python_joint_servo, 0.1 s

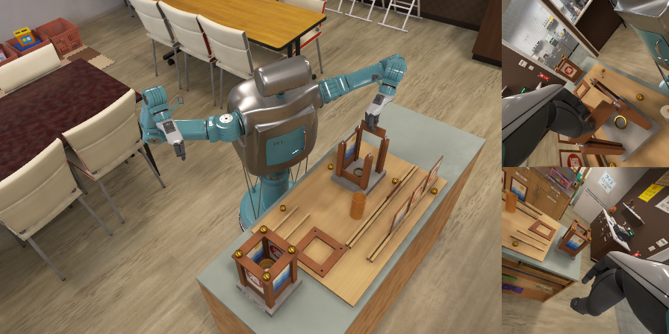R joints 103 113 -23 113 117 -111 14, 240 -469 1155, 0 0 -100, 100 0 0, 20, tips 15 22 124, 15 71 126, 7 43 74. L joints 149 81 -98 122 126 -79 -24, 394 273 1068, 11 3 -99, -34 94 -1, 0, tips 15 -40 125, 21 -55 125, 4 -55 126. Torso joints 181. Base. Camera 1279 -565 2101, -65 22 -73, 42 90 -10
right.servo_j([1.800, 1.971, -0.397, 1.979, 2.046, -1.943, 0.248])
right.gripper.move(0.020)
right.move_thumb(0.015, 0.022, 0.124)
right.move_index(0.015, 0.071, 0.126)
right.move_middle(0.007, 0.043, 0.074)
left.servo_j([2.608, 1.405, -1.717, 2.134, 2.197, -1.376, -0.415])
left.gripper.move(0.000)
left.move_thumb(0.015, -0.040, 0.125)
left.move_index(0.021, -0.055, 0.125)
left.move_middle(0.004, -0.055, 0.126)
torso.move(0.181)
base.move(0.000, 0.000, 0.000)

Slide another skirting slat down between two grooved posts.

right.gripper.move(0.021)
right.move_thumb(0.016, 0.022, 0.124)
right.move_index(0.016, 0.071, 0.126)
right.move_middle(0.006, 0.043, 0.073)
left.move_thumb(0.015, -0.054, 0.120)
left.move_index(0.021, -0.046, 0.121)
left.move_middle(0.004, -0.048, 0.122)
